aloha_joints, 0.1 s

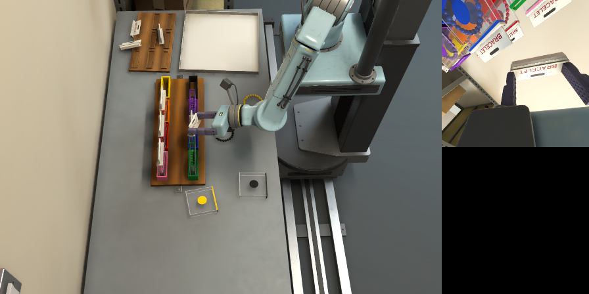R joints -76 47 -18 101 -107 70 -31, 473 437 165, 95 -18 -24, 26 90 36, 69. Torso joints 494. Base. Camera 440 1237 1281, -2 -53 -85, -100 3 0
[-1.330, 0.821, -0.308, 1.769, -1.874, 1.220, -0.548, 0.95, 0.494, 0.000, 0.000, 0.000]

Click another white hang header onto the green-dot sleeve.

[-1.400, 0.925, -0.411, 1.751, -2.064, 1.236, -0.626, 0.82, 0.494, 0.000, 0.000, 0.000]
